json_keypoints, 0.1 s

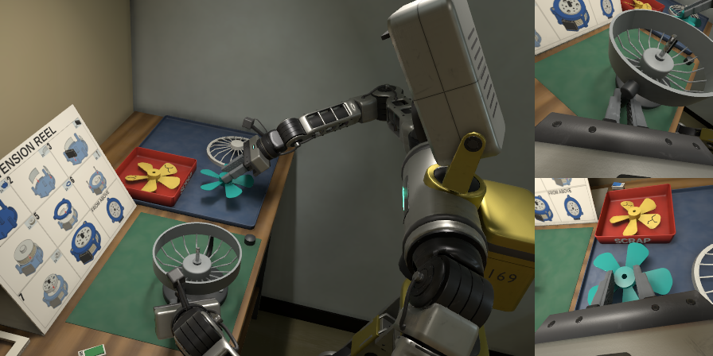R 518 -294 939, 71 22 -67, 30 -96 0, 33. L 480 149 916, 42 -71 -57, -86 -51 0, 12. Base. Camera 259 761 1670, 12 -82 -56, -97 -22 12
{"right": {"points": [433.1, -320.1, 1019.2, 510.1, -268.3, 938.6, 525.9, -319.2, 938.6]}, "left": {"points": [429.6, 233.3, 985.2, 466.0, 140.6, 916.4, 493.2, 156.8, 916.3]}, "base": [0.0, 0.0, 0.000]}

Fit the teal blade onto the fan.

{"right": {"points": [433.0, -312.8, 1070.2, 513.7, -274.1, 989.6, 520.2, -293.0, 989.6]}, "left": {"points": [429.1, 232.4, 983.5, 470.6, 142.9, 914.5, 487.8, 153.1, 914.5]}}
